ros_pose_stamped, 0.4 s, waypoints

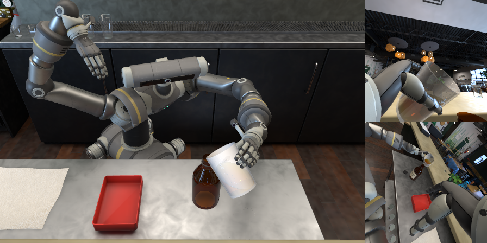R 311 -301 380, 0 0 -100, 100 0 0, 81, tips 13 -10 103, 18 89 104, 3 90 105, -11 90 102, -24 88 86. L 831 -209 250, -8 -96 -25, -62 25 -75, 81, tips 12 11 103, 17 -89 104, 3 -85 106, -11 -83 103, -23 -88 85. Camera 1132 -704 838, -56 55 -62, 71 71 0
right_pose: {position: {x: 0.3107, y: -0.3007, z: 0.3799}, orientation: {x: -0.708, y: -0.706, z: 0.001, w: 0.002}}
right_gripper: {position: 0.0806}
right_thumb: {thumb_x: 0.0125, thumb_y: -0.0104, thumb_z: 0.1033}
right_index: {index_x: 0.0178, index_y: 0.0890, index_z: 0.1043}
right_middle: {middle_x: 0.0033, middle_y: 0.0896, middle_z: 0.1053}
right_ring: {ring_x: -0.0106, ring_y: 0.0899, ring_z: 0.1022}
right_little: {little_x: -0.0237, little_y: 0.0878, little_z: 0.0858}
left_pose: {position: {x: 0.8310, y: -0.2093, z: 0.2505}, orientation: {x: 0.236, y: -0.756, z: 0.567, w: 0.228}}
left_gripper: {position: 0.0806}
left_thumb: {thumb_x: 0.0120, thumb_y: 0.0109, thumb_z: 0.1030}
left_index: {index_x: 0.0173, index_y: -0.0895, index_z: 0.1041}
left_middle: {middle_x: 0.0031, middle_y: -0.0846, middle_z: 0.1061}
left_ring: {ring_x: -0.0106, ring_y: -0.0835, ring_z: 0.1031}
left_little: {little_x: -0.0234, little_y: -0.0881, little_z: 0.0854}

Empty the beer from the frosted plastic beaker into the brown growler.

right_pose: {position: {x: 0.3106, y: -0.3005, z: 0.3807}, orientation: {x: -0.707, y: -0.707, z: 0.000, w: 0.000}}
left_pose: {position: {x: 0.8240, y: -0.2079, z: 0.2485}, orientation: {x: 0.204, y: -0.762, z: 0.580, w: 0.203}}
left_gripper: {position: 0.0711}
left_thumb: {thumb_x: 0.0115, thumb_y: -0.0182, thumb_z: 0.1071}
left_index: {index_x: 0.0175, index_y: -0.0805, index_z: 0.1071}
left_middle: {middle_x: 0.0033, middle_y: -0.0723, middle_z: 0.1061}
left_ring: {ring_x: -0.0105, ring_y: -0.0795, ring_z: 0.1041}
left_little: {little_x: -0.0234, little_y: -0.0872, little_z: 0.0856}
